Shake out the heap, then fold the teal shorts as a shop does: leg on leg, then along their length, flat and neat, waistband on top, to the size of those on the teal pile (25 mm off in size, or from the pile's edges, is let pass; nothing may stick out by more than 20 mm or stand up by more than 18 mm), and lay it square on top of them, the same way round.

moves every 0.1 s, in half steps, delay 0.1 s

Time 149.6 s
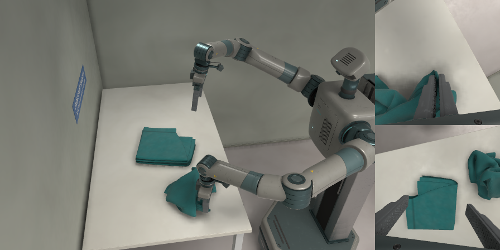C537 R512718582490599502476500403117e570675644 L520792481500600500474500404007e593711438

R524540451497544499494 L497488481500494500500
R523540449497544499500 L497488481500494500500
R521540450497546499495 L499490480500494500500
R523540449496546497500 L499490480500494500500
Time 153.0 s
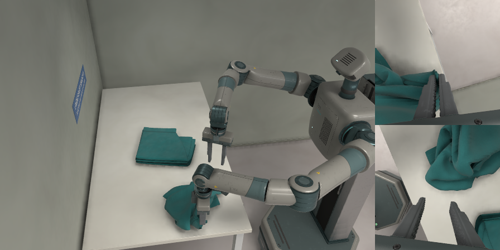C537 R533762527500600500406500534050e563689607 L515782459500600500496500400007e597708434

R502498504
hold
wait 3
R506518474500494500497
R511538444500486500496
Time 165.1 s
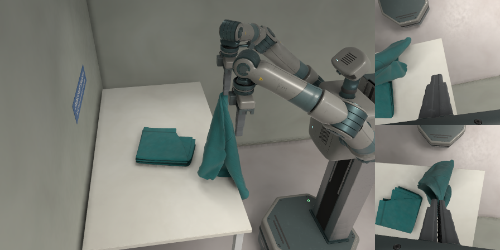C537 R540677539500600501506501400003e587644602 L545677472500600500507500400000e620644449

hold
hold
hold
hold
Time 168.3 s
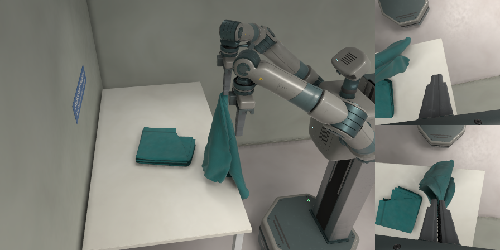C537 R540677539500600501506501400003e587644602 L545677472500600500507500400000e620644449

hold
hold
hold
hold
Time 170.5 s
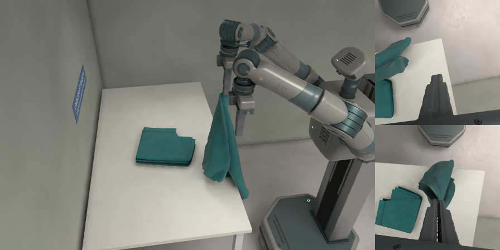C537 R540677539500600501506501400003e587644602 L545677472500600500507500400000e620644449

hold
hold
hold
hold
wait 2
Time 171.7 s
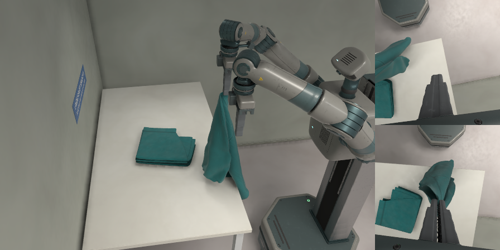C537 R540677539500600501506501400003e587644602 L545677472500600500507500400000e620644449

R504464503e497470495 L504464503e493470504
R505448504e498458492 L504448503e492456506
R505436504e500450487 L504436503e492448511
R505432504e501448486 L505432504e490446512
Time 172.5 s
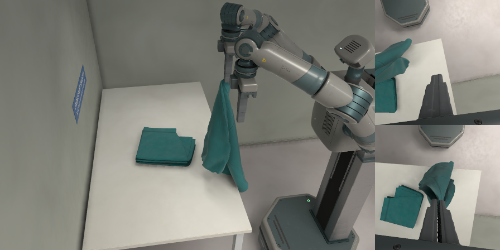C537 R540660539500600501506501400003e588629601 L545660472500600500507500400000e619628450

R504444503e496452493 L504446503e493450504
R504444503e496452493 L504444503e493450504
R504444503e496450493 L504444503e493450504
R502442504e496450493 L504442503e491450505
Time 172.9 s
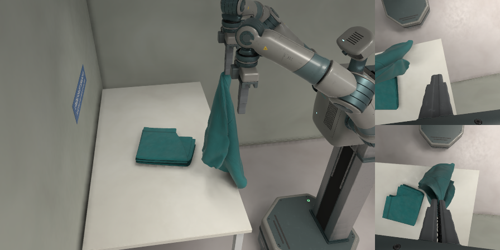C537 R540653539500600501506501400003e588622601 L545653472500600500507500400000e620621450

R503442505e497450495 L502444504e491448505
R503442505e497450495 L502444504e491448505
R505444504e497450495 L503444505e491448505
R504448503e495450496 L505448504e494450501
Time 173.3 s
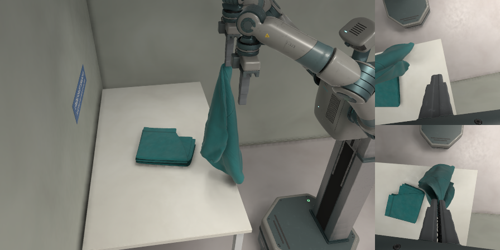C537 R540644539500600501506501400003e588613601 L545644471500600500507500400000e619612450

R504458503e494454501 L505458504e494454497
R504472503e494470501 L504474503e495470498
hold
hold
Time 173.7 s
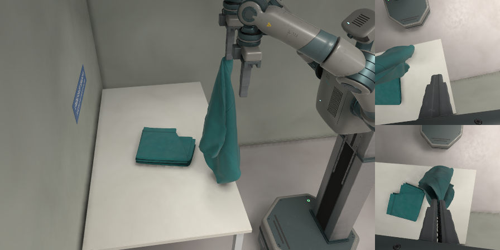C537 R540638539500600501506501400003e587605602 L545638472500600500507500400000e620604449

hold
hold
R505496504
hold
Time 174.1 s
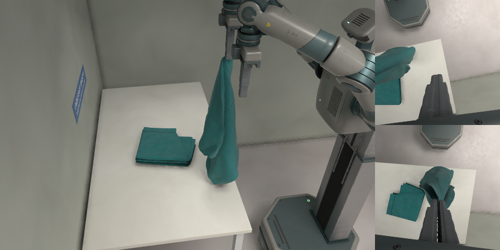C537 R540637539500600501506501400003e587604602 L544638472500600500507500400000e620604449

hold
hold
R501496506500512500500 L505508502504508503508
R502496508500522500500 L507520501506516503512
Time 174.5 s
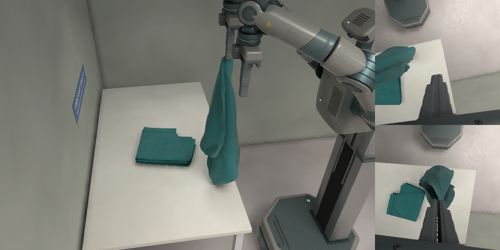C537 R540637539500600501506501400003e587604602 L545637472500600500507500400000e620604449

R503496510500532500500 L508530498507522505500
R503496510500534500500 L508532498510524506505
R502496512498536501500 L508532498510526506500
R502496512498536501500 L509532500510526506506
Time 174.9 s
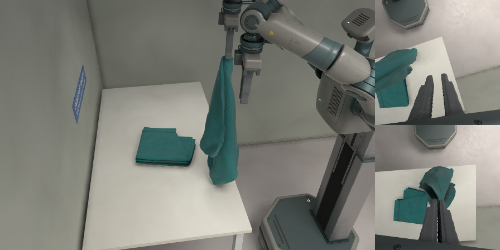C537 R540637540500600501489501401003e587604603 L545642471498600505495505400017e622607443

R503498514498538501500 L508532502510526506500
R502498512500538500500 L510532502510524506506
R502498512500536500500 L509532500510524506500
R501496511500536500500 L509532500510524506506
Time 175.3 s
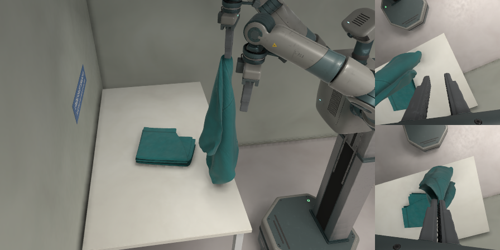C537 R540637542500600500468500405003e588603605 L546648471495599511480510403029e624611435

R502496512501536502500 L510534497510526506500e507530467
R502496512501536502500 L509532500510526506506
R502498512500536500500 L509532500510526506500
R504496512498536501500e504494500 L510532502510524506506
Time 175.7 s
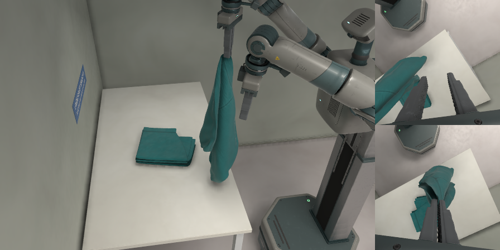C537 R540637543500600501450501414003e588602606 L547654470494598517466514407041e626616429

R502496512498538501500e504494500 L509534500510524506500
R502496512498538501500e506492499 L511532499510524506505
R502498512500536500500 L511532499510526506500
R502498512500536500500 L511532499510526506506
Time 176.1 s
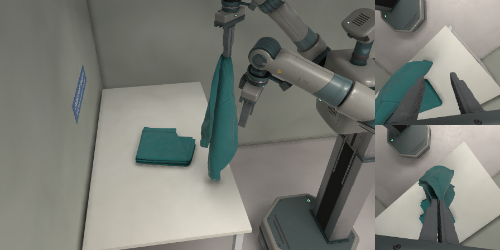C537 R540637545500600500433500426003e590601607 L549660469494597524453518414052e627622424

R502496512500536500500 L509532500510526506500
R502496512500536500500 L509532500510524506506
R502496512500536500500 L511532499510524506500
R502496512501536502500 L510532502510524506504
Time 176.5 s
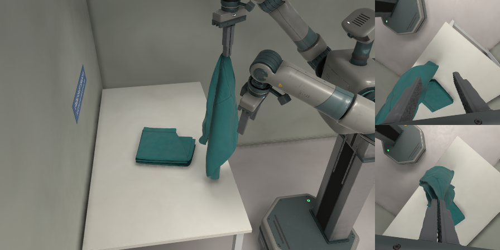C537 R539637546500600500419501441003e591600608 L550665469494595530440521423064e629628419

R504498512501536502500 L508534507512524510500
R504498512500536500500 L504536516515520515503e511536474
R504498512498536501500 L502540521517518516500
R505496513498536501500 L502538524518518517504
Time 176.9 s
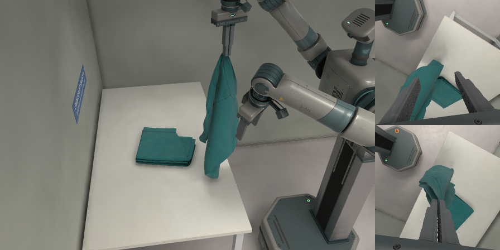C537 R539637547500600501409500459003e591599609 L550672469493592538429522433071e630634415

R507496512500536500500 L502538524520518516500
R505496513500536500500 L503538526521518518503
R504496512500536500500 L501538527521516518500
R504498512500536500500 L502538524518516517503
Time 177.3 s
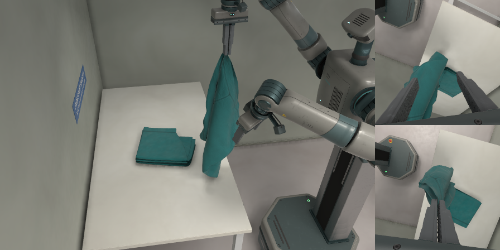C537 R540637549500600500402500479003e592598610 L550679473489587549421522443078e633641409

R506498511500536500500 L503538526518516517500
R505498513500536500500e508492498 L503538526518518517504
R505496513501536502500e510492497 L503538526520518516500
R505496513501536502500e508492498 L502536524521518518504
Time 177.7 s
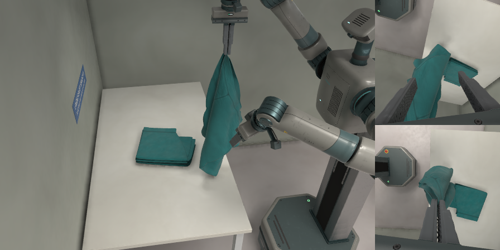C537 R540637550500600500400500499003e594596611 L550685477486580559414519453085e636649405

R507496512500536500500e505496497 L502538524521516518500
R504496512500538500500 L502536524519516519503
R504498512500538500500 L503538526518516517500
R504498512500536500500 L503536523518518517503
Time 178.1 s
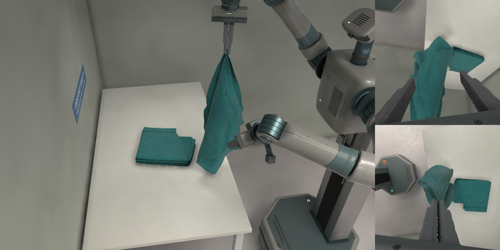C537 R540637551500600500402500520003e595595612 L550692480484571569408515464092e638657402

R505498513500536500500 L503536523518518517500
R505496513500536500500 L503536523520518516504e502540495
R507496512500536500500 L504538525520516516500
R507496512500536500500 L503536523520516516503
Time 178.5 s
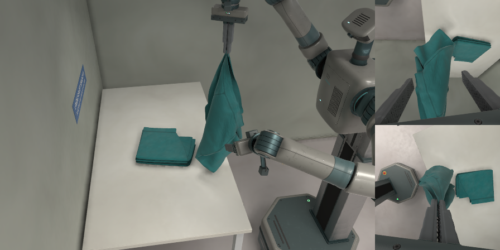C537 R540637553500600500408500540003e597594613 L550698484486562577404509475099e639664401

R507498512500536500500 L505538522518516517500
R504496512500534500500 L505534522518516517500
R503496510500524500500 L504524516514512513500
L503512510
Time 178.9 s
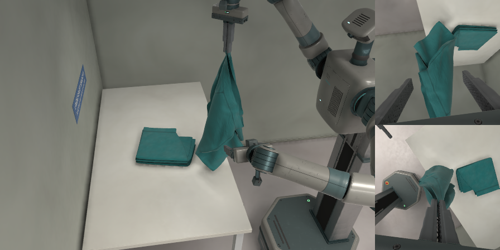C537 R541637554501600500418500557003e598593614 L550705487488552585401502485102e639671400

hold
hold
hold
R504498503
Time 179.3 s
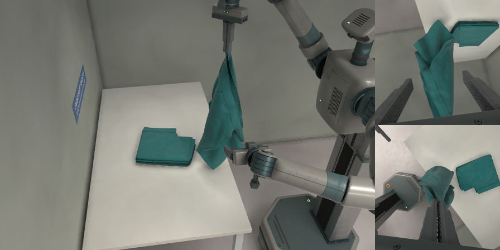C537 R541637555501600500420500560003e598592614 L550706488488549586401500486102e638674400

hold
L503498505
R505498504
hold
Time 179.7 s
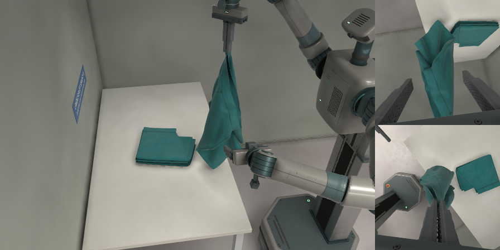C537 R541637555501600500420500560003e598592614 L550706488488549586401500486102e638674400

R505498504
hold
hold
hold
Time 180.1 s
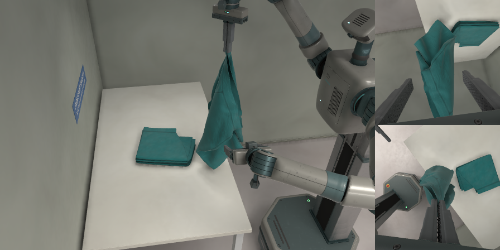C537 R541637555501600500420500560003e599592614 L550706488488549586401500486102e638674400

hold
hold
hold
hold
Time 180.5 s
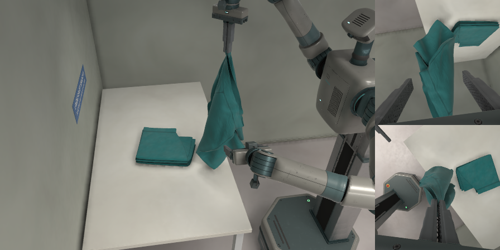C537 R541638555501600500420500560003e598592614 L550706488488549586401500486102e638674400

hold
hold
hold
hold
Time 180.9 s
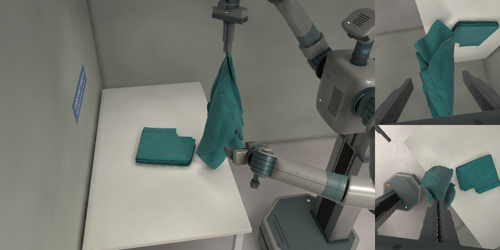C537 R541638555501600500420500560003e599592614 L550706488488549586401500486102e638674400

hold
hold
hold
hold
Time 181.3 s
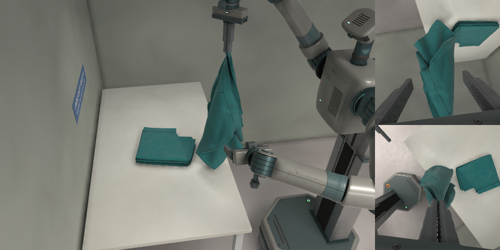C537 R541638555501600500420500560003e599592614 L550706488488549586401500486102e638674400

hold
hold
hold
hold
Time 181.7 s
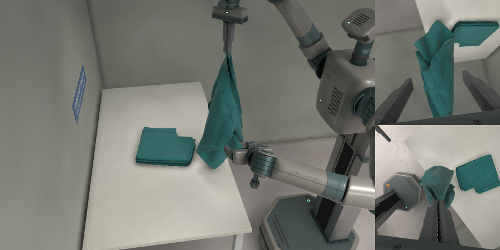C537 R541638555501600500420500560003e599592614 L550706488488549586401500486102e638674400

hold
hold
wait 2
R503496505500510500500 L500500513500494500500
R501496506500520500500e505498488 L500502521503490501500
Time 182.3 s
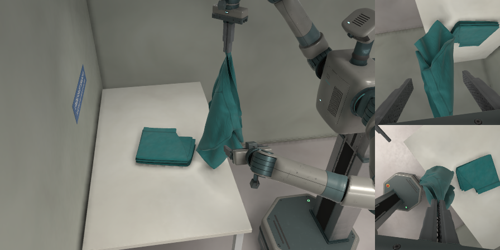C537 R541638555501600500420500560003e599592614 L550706488488549586401500486102e638674400

R499494507501528502500 L499504528504486503500
R499494507501530502500 L498504530504486503497
R499494507500532500500 L498504530504486503500
R498496508500532500500 L498504530505484502500
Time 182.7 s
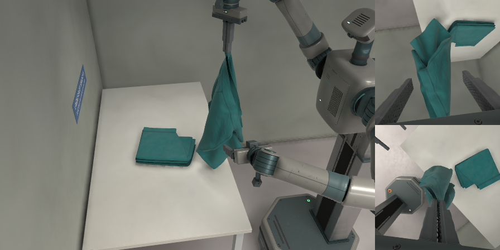C537 R541637555500600500430500571003e600591613 L550707492481548586402500479099e640675400

R498496508500530500500 L496506531505484502500
R498496508500530500500 L499506532506484503500
R499494507500530500500 L498504530505486504500
R499494507500530500500e486512499 L500504530505486504500
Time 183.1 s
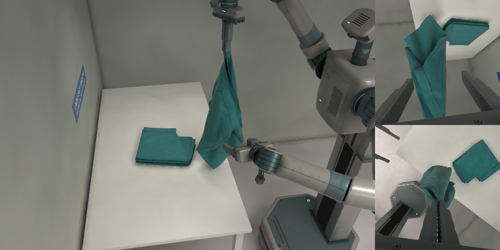C537 R540637556501600500442500581003e600591612 L549708496474545585404500471099e642675399

R499494507501530502500 L498504530504486503497
R498496508500530500500 L498506530505484502500
R498496508500532500500 L496506531505484502500e497496499
R499496507500532500500 L498506530505484502500e496492505
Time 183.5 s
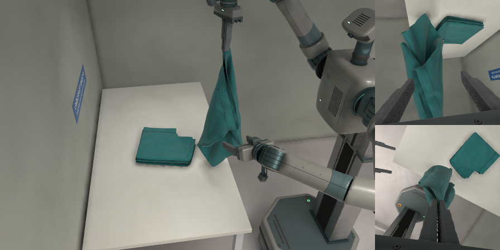C537 R539637556500600500456500590003e600591613 L548709501467543584407499464096e643676399

R498494505500530500500 L498504530504484503500
R498494505500530500500 L500504530504486503500
R498494505500530500500e492508493 L497504529504484503500
R499496507500530500500 L498504530504486503497
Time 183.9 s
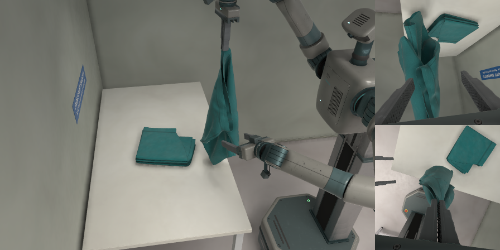C537 R538636557501600500473500596003e600591612 L547710505459540582411499455096e643674399

R498496508500530500500 L498504530504484503500
R498496508500530500500 L498504530506484503500
R499494507500532500500e493508495 L499504532506484503500
R499494507501532502500 L500504534506486503500
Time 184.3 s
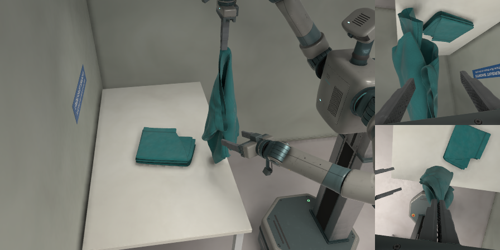C537 R537636557501600500490500599003e600591612 L546712510451537579415499447093e641670400

R499494507500530500500e488512499 L502502538505488502500
R498496508500530500500e484516500 L502504533505486502497
R498496508500530500500 L501504527504486503500
R498496508500530500500 L498506522502484504500
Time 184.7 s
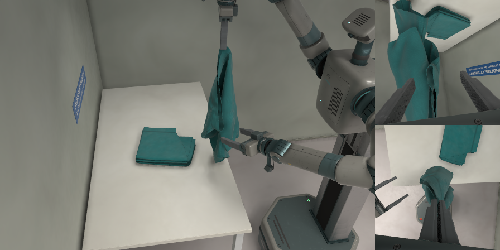C537 R536635558500600500510500600003e598592612 L546713516444533576420500440090e632650407

R499494507500530500500 L498506522504484503500
R500494504500530500500 L498506522503484501500e454460545
Le467480531
R502496504500512500500 L500502509500494500500
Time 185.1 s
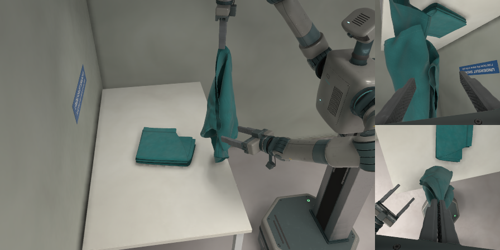C537 R536635559501600500524500597003e598592612 L545714519438531572425500434090e626642413

hold
hold
hold
hold
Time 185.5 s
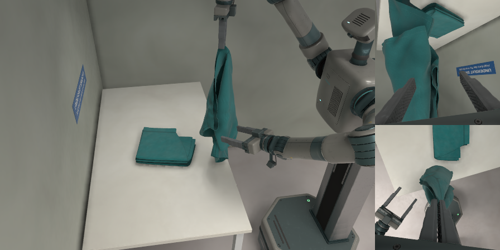C537 R535635559501600500529499596003e598592611 L545714519436531570426501432090e624641415

hold
R503496505
R504496507
hold
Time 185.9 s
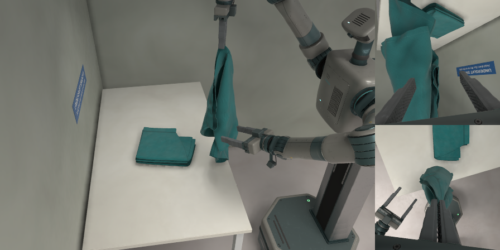C537 R535635559501600500529499596003e598592611 L545714519436531570426501432090e624641415

hold
hold
hold
hold
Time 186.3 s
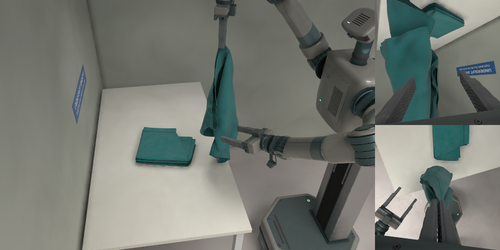C537 R536635559501600500529499596003e598592612 L545714519436531570426501432090e624641415

hold
hold
hold
hold
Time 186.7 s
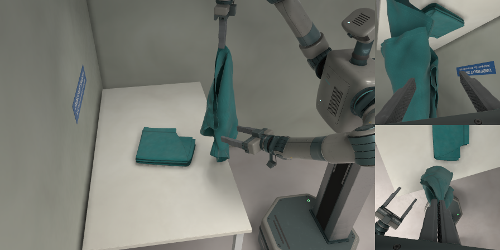C537 R536635559501600500529499596003e598592612 L545714519436531570426501432090e624641415

hold
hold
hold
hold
